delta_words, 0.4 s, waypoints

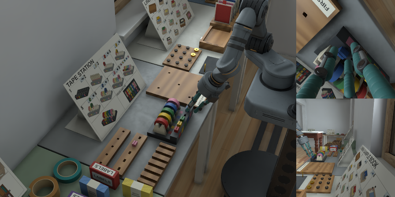R 183 1161 1231, -39 90 18, 83 43 -36, 31. Base. Camera 1232, -1 67 74, 100 1 0

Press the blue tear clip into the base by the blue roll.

R left 4 up 16 away 7 tipnear 5 cw 9 tipright 6 B500500500
